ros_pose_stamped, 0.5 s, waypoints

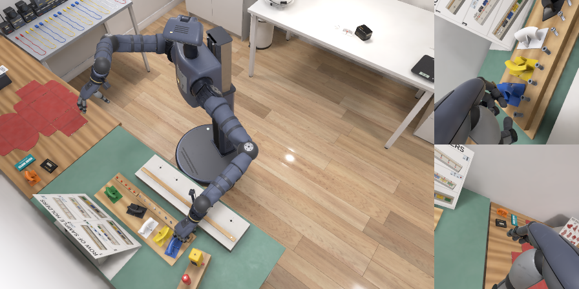R 567 17 334, 0 0 -100, 100 0 0, 96, tips 15 -12 123, 21 106 124, 4 106 125, -13 107 122, -28 104 102. L 439 694 56, 2 24 -97, -100 8 0, 8, tips 17 -31 106, 18 -64 108, 6 -43 75, -10 -40 66, -21 -39 60. Base. Camera 471 1151 1444, -23 -50 -84, -88 47 -3
right_pose: {position: {x: 0.5673, y: 0.0170, z: 0.3342}, orientation: {x: 0.707, y: 0.707, z: 0.000, w: 0.000}}
right_gripper: {position: 0.0960}
right_thumb: {thumb_x: 0.0149, thumb_y: -0.0120, thumb_z: 0.1231}
right_index: {index_x: 0.0211, index_y: 0.1056, index_z: 0.1242}
right_middle: {middle_x: 0.0039, middle_y: 0.1063, middle_z: 0.1253}
right_ring: {ring_x: -0.0126, ring_y: 0.1067, ring_z: 0.1216}
right_little: {little_x: -0.0282, little_y: 0.1043, little_z: 0.1022}
left_pose: {position: {x: 0.4389, y: 0.6938, z: 0.0560}, orientation: {x: -0.672, y: 0.730, z: 0.081, w: 0.091}}
left_gripper: {position: 0.0078}
left_thumb: {thumb_x: 0.0174, thumb_y: -0.0307, thumb_z: 0.1059}
left_index: {index_x: 0.0179, index_y: -0.0638, index_z: 0.1079}
left_middle: {middle_x: 0.0061, middle_y: -0.0433, middle_z: 0.0746}
left_ring: {ring_x: -0.0101, ring_y: -0.0402, ring_z: 0.0664}
left_little: {little_x: -0.0213, little_y: -0.0392, little_z: 0.0598}
base: {forward: 0.0000, left: 0.0000, turn_left: 0.000}

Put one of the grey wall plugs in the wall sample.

right_pose: {position: {x: 0.5672, y: 0.0169, z: 0.3344}, orientation: {x: 0.707, y: 0.707, z: 0.000, w: 0.000}}
left_pose: {position: {x: 0.4391, y: 0.6932, z: 0.0267}, orientation: {x: -0.673, y: 0.730, z: 0.077, w: 0.091}}
left_gripper: {position: 0.0089}
left_thumb: {thumb_x: 0.0172, thumb_y: -0.0295, thumb_z: 0.1051}
left_index: {index_x: 0.0179, index_y: -0.0633, index_z: 0.1073}
left_middle: {middle_x: 0.0059, middle_y: -0.0435, middle_z: 0.0740}
left_ring: {ring_x: -0.0102, ring_y: -0.0404, ring_z: 0.0663}
left_little: {little_x: -0.0208, little_y: -0.0395, little_z: 0.0593}
